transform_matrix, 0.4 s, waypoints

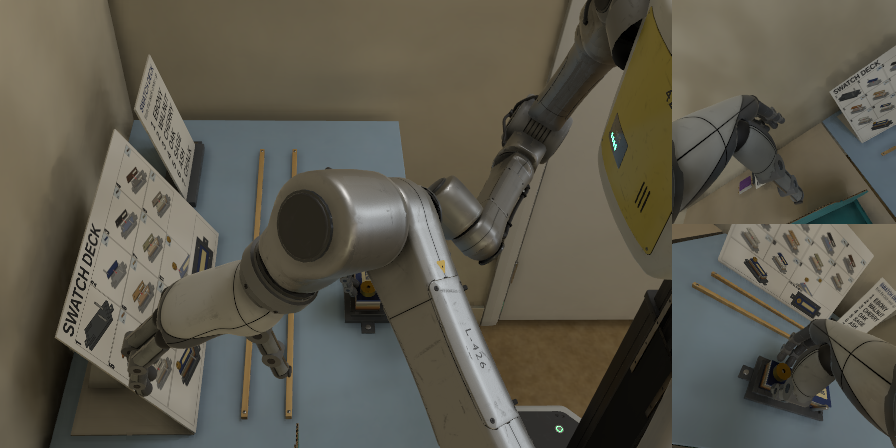R 429 -118 61, 0 0 -100, 98 -17 0, 37, tips 14 24 134, 26 77 135, 6 77 135, -11 44 69. L 617 301 479, 0 0 -100, -100 0 0, 104, tips 9 10 133, 25 -112 135, 6 -113 135, -11 -113 131. Base. Camera 527 689 1076, -3 -69 -73, -100 2 2
right matrix: 0.173 0.985 0.002 0.429 0.985 -0.173 0.000 -0.118 0.000 0.002 -1.000 0.061; gripper: 0.037; thumb: 0.014 0.024 0.134; index: 0.026 0.077 0.135; middle: 0.006 0.077 0.135; ring: -0.011 0.044 0.069
left matrix: 0.000 -1.000 -0.002 0.617 -1.000 0.000 -0.002 0.301 0.002 0.002 -1.000 0.479; gripper: 0.104; thumb: 0.009 0.010 0.133; index: 0.025 -0.112 0.135; middle: 0.006 -0.113 0.135; ring: -0.011 -0.113 0.131
base: 0.000 0.000 0.000

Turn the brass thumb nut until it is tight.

right matrix: 0.139 0.990 0.001 0.428 0.990 -0.139 -0.001 -0.117 -0.001 0.001 -1.000 0.061; index: 0.026 0.078 0.135; ring: -0.011 0.043 0.071
